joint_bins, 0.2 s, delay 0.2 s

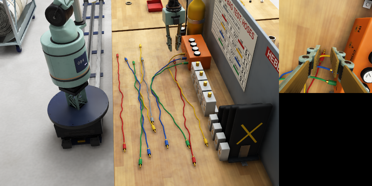R joints -19 34 109 -7 35 -107, 733 213 886, 6 -5 -100, 74 67 1, 28. Torso joints 34. Base. Camera 1419 -1261 1895, -41 64 -65, 86 51 -4

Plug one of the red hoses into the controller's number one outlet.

127 128 129 125 127 129 41 128 128 128 128
